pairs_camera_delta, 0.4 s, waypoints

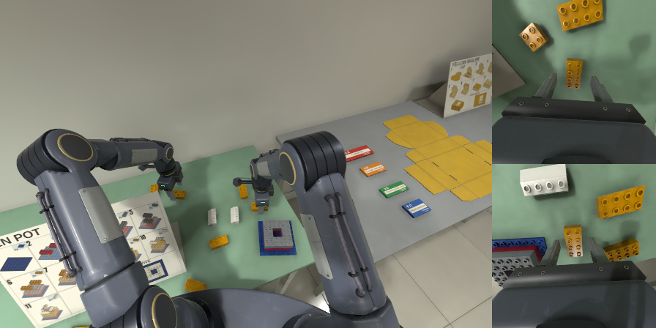R 55 162 841, 0 67 74, -5 -74 67, 55. L -288 108 868, 0 67 74, 14 -73 67, 66. Base. Camera 759, 0 -67 -74

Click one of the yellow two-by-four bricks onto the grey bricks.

R: position x=+0 y=+3 z=+3 rotation rx=+0.3 ry=+0.0 rz=+0.5 grip=-55 | L: position x=+0 y=+0 z=+0 | base forward=+0 left=+0 turn_left=+0.0
